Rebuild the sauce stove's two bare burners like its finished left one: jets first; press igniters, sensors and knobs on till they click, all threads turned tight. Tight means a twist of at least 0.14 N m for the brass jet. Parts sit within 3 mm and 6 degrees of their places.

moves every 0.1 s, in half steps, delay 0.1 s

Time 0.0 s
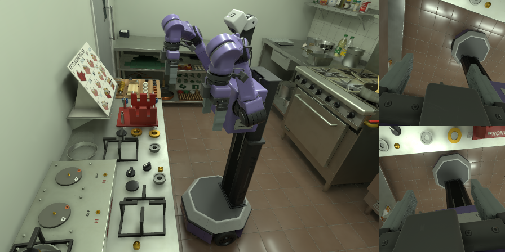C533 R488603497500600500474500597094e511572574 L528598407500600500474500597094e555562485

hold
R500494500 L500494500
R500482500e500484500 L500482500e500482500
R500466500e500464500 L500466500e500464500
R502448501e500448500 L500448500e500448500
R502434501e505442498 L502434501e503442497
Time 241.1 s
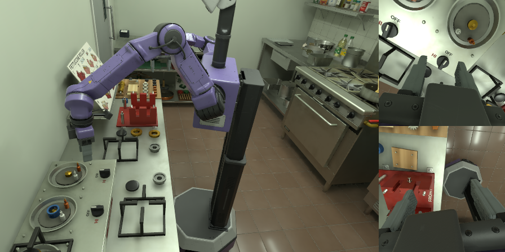C533 R467634603500600500591500541094e540597641 L423644409494600496446500584050e490545444

L554514623499488504500
L549514613497490503500
L540512592499492502500
L530510567500494500500
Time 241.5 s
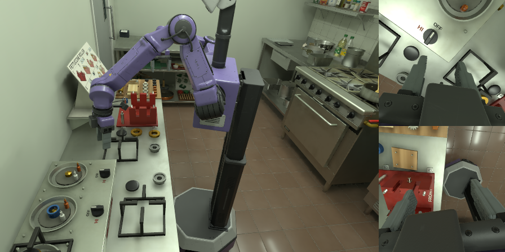C533 R467634603500600500591500541094e540597641 L432646429492600494440500580050e498541458

L517506539
L508504518
hold
L502500501500500500500
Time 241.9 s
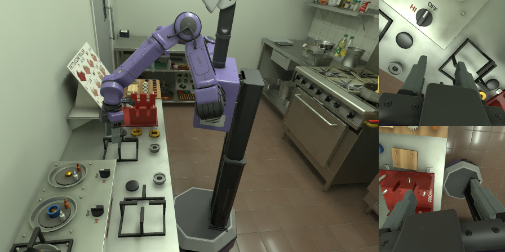C533 R467634603500600500591500541094e540597641 L436647438492599493438500578050e502541464

L500500500
hold
L500500500 B500500498
B500500490
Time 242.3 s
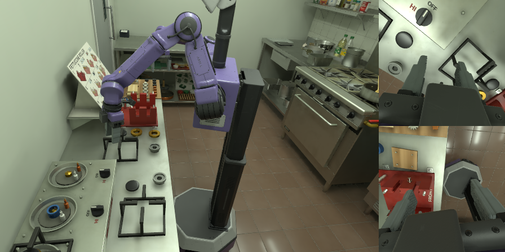C533 R467634603500600500591500541094e540597641 L436647438492599493438500578050e502541464

B500500479
R502500501 B500500467
R503500503 L500498504 B500500457
B500500447
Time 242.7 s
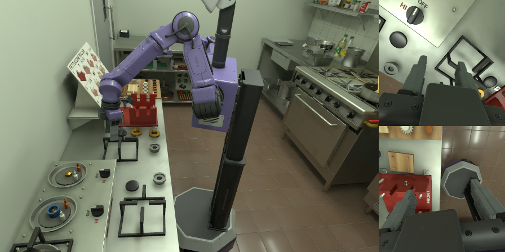C533 R472634607500600500593500536094e547597641 L433648444492599494442500581050e500541466

B500500439
R502500501 L499500502 B500500431
B500500425
B500500420
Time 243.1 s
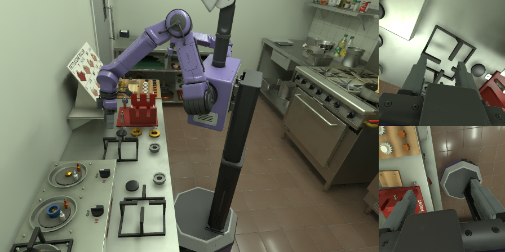C533 R493634621500600500599500517094e577597640 L423647469491599495459500591050e493541479

R502500501 B500500418
B500500416
B500500416
B500500417
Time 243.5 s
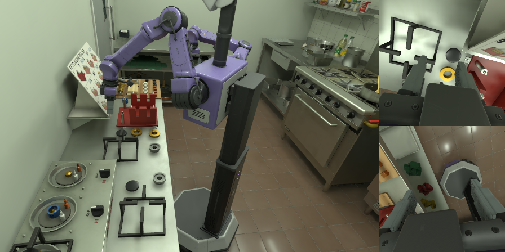C533 R522634632500600500600500494094e608597630 L418647501490599498481501598050e489541495

B500500420
B500500424
B500500430
B500500438
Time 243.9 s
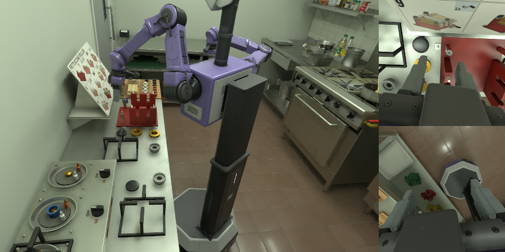C533 R548634636500600500597500474094e628597619 L420647528490599500501501600050e488541506

B500500447
B500500456
L499500497 B500500466
R498500499 B500500477
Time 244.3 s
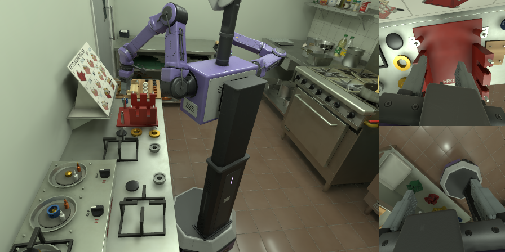C533 R569634635500600500591500459094e645597606 L425647548490599501517501599050e488541516

R496500499 L499500497 B500500489
R496500500 L497500497
hold
hold
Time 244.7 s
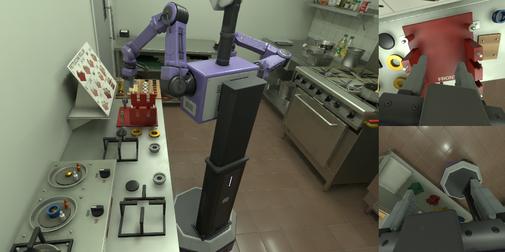C533 R574634634500600500589500455094e649597602 L427647554490599502521501598050e489541519

hold
hold
L495506518500498500500
L486516537501494503500
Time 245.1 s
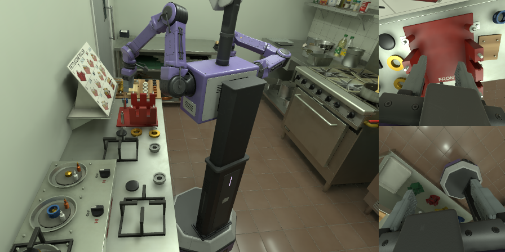C533 R573634634500600500589500455094e649597602 L427647553490599502521500598050e489541519

L474528569500490504500e467528543
L467536592500486506500e457540556
L463542610500484506500e446550563
L458548617502482507500e450562571
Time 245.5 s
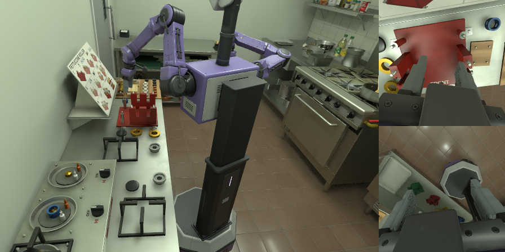C533 R573634634500600500589500455094e649597602 L423651562488599501516501599050e485545525

L457554619503482508500e446572569
L458562617503480510500e453582572
L461574609503480510500
L465586598501482509500e458600565
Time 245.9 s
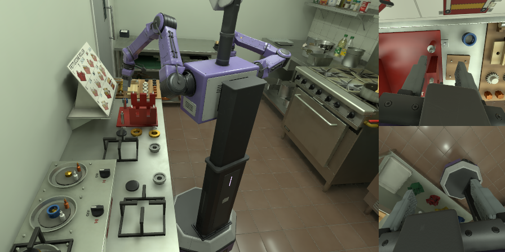C533 R573634634500600500589500455094e649597602 L416661584484599500504501600050e474560540

L472598579502484507500e460600555
L478600558502488505500
L487588536
L492568516503496503500
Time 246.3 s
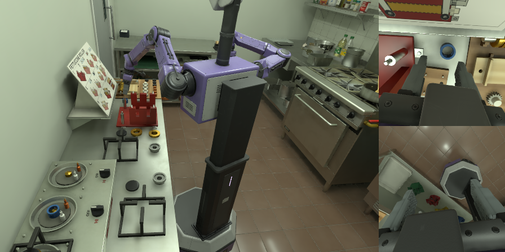C533 R573634635500600500589500455094e649597602 L412674596481598498496501600050e469572547

L497542507
hold
hold
hold
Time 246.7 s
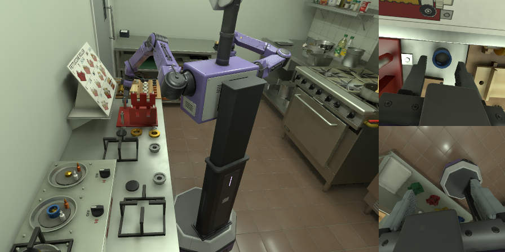C533 R573634634500600500589500455094e649597602 L411683598480598499494500600050e467579549

hold
L496514499
L493528497
L491540496
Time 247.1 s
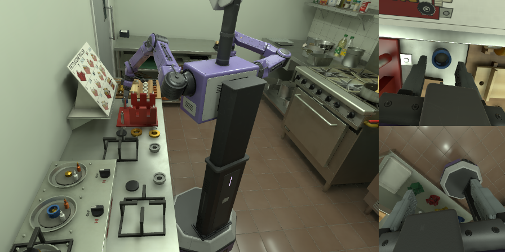C533 R574634634500600500589500455094e649597602 L411685598479598499494500600050e467580549

L490538498
L494528498
hold
hold
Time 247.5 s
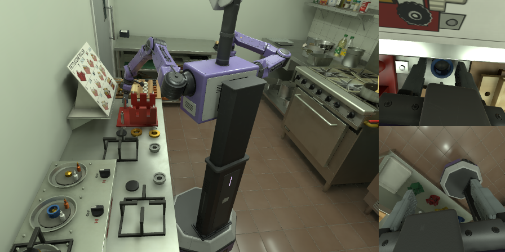C533 R573634634500600500589500455094e649597602 L409690598479598499494500600050e465584550

L500500500
L500500500500500500460
L500500500500500500460
L500500500500500500460
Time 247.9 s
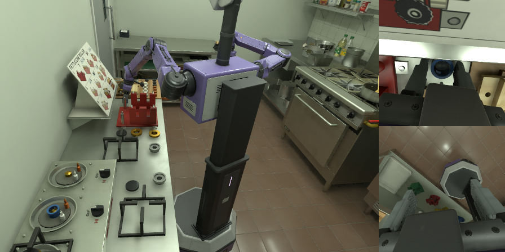C533 R573634634500600500589500455094e649597602 L409691598479598499494500600034e465585550

L500500500500500500490
L500500500500500500490
L500500500500500500490
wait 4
L500478500
L500452500500502500500
L501414498500506500500
L504388495498508499500
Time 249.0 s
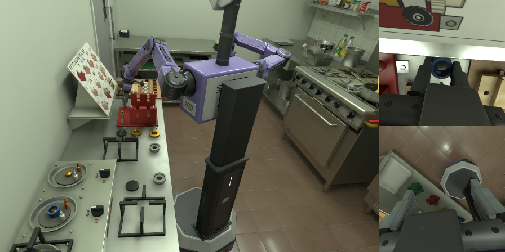C533 R573634634500600500589500455094e649597602 L409688598479598499494500600034e466583550

L515372484498510499500
L526368471498512499500
L546378453500518500500
L561392435500522500500
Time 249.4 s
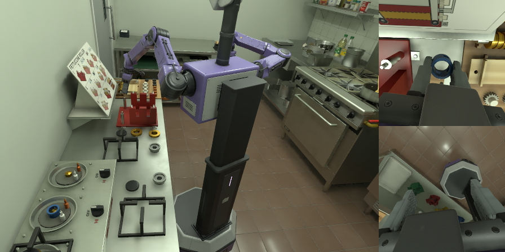C533 R573634634500600500589500455094e649597602 L412666596479598500501500600034e472564542

L578418418498526499500e553394415
L589440407498526499500e552404408
L592462404498526499500
L589476407498522499500
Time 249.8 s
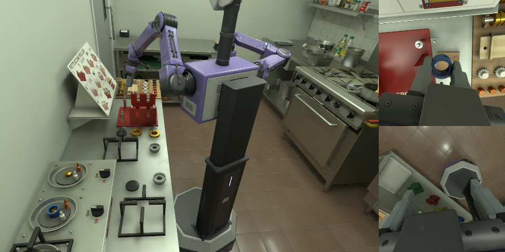C533 R574635634500600500589500455094e649597602 L422653584479598503513500599034e479551532

L575488421499518497500
L557494440499514497500
L532498465
L515500484
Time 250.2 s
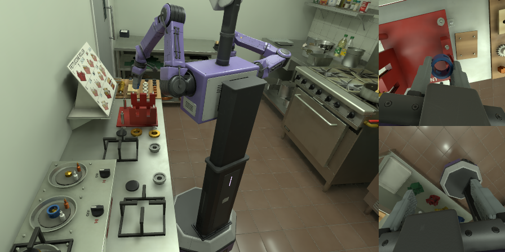C533 R574634634500600500589500455094e649597602 L436650570480598506525500597034e488540518

hold
hold
hold
hold
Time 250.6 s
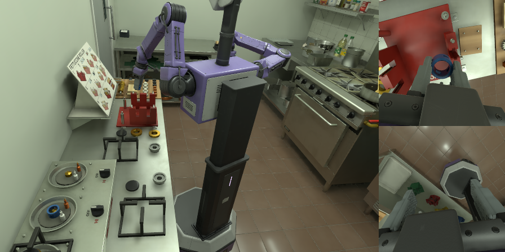C533 R573634634500600500589500455094e649597602 L437650569480598505526500597034e488540518

B500500502
B500500509
B500500519
R498500499 B500500531
L497500497 B500500541
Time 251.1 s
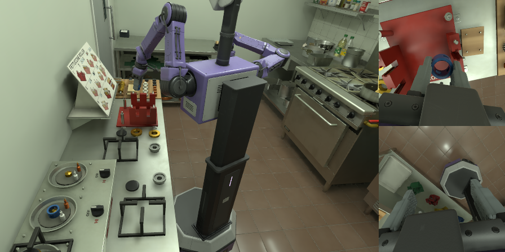C533 R571634635500600500590500457094e647597604 L436650566480598505524500597034e488540516

R496500499 B500500550
B500500558
B500500566
R498498499 B500500573
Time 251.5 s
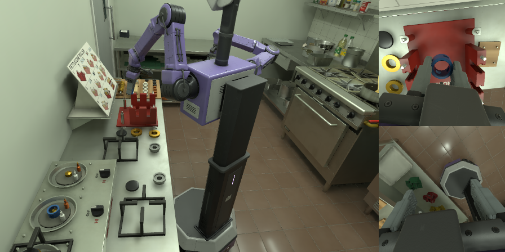C533 R550635636500600500596500472094e627596620 L427650546480598502508500600034e487540504

L499500497 B500500578
B500500581
B500500584
L501498498 B500500586
